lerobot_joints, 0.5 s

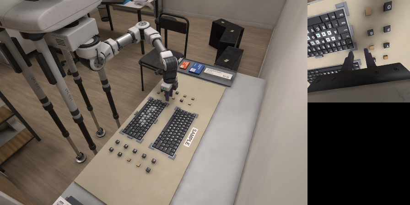R joints -74 94 92 122 86 87 137, 637 92 60, -1 0 -100, 8 100 0, 32. Torso joints 617. Base. Camera 921 -640 807, -33 62 -71, 91 42 -5
{"j1.pos": -74.0, "j2.pos": 94.5, "j3.pos": 91.5, "j4.pos": 122.0, "j5.pos": 86.4, "j6.pos": 86.7, "j7.pos": 137.0, "grip.pos": 29, "t1.pos": 617.0, "forward.pos": 0.0, "left.pos": 0.0, "turn_left.pos": 0.0}

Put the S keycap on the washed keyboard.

{"j1.pos": -70.2, "j2.pos": 93.4, "j3.pos": 91.7, "j4.pos": 108.8, "j5.pos": 87.3, "j6.pos": 87.0, "j7.pos": 146.4, "grip.pos": 29, "t1.pos": 616.4, "forward.pos": 0.0, "left.pos": 0.0, "turn_left.pos": 0.0}
